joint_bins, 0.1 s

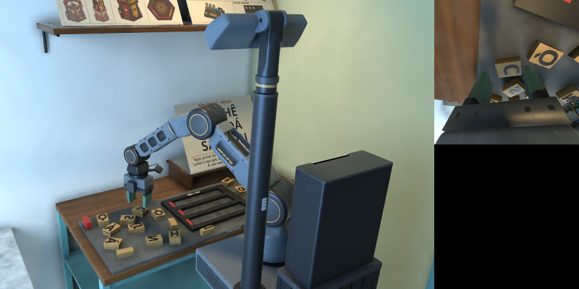R joints -26 45 83 -1 52 87, 540 236 67, 0 -1 -100, -87 -50 0, 60. Torso joints 489. Base. Camera -711 695 790, 79 -50 -35, -52 -85 4

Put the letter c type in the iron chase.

127 128 128 128 128 129 163 128 128 128 128
